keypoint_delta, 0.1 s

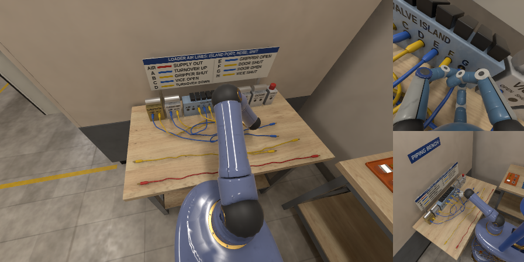R 184 645 706, -40 34 85, 92 9 39, 2, tips 0 -7 133, -8 -9 118, 3 6 130. Base. Head -12 52. Camera 710, 0 79 62, 100 0 0

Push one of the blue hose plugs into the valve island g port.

R503503503490502496510504504t500518486i496502501m513484483 B500500500
